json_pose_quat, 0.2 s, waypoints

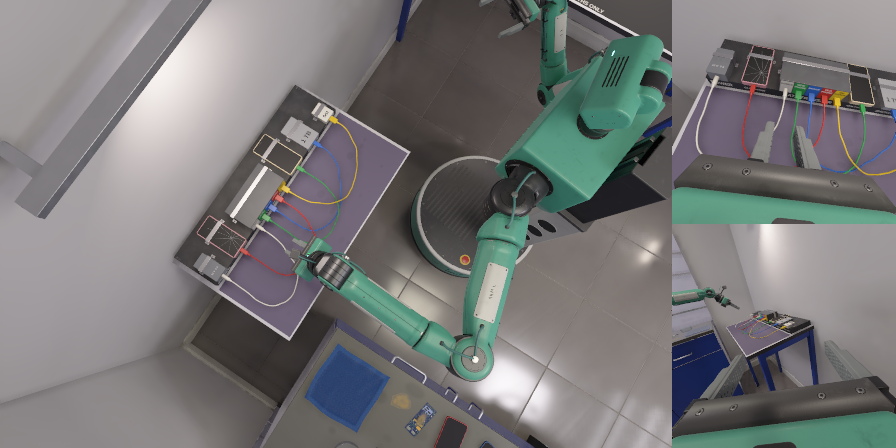R 440 -225 1055, 40 92 -7, 92 -40 -2, 110. L 429 698 1025, 69 10 -71, 15 -99 0, 28. Base. Camera 244 712 2238, 11 -12 -99, -75 -66 -1
{"right": {"position": [0.440, -0.225, 1.055], "rotation": [0.379, -0.615, -0.396, -0.566], "gripper": 0.110}, "left": {"position": [0.429, 0.698, 1.025], "rotation": [0.028, -0.923, -0.069, -0.378], "gripper": 0.028}, "base": [0.000, 0.000, 0.000]}

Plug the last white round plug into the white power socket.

{"done": true}
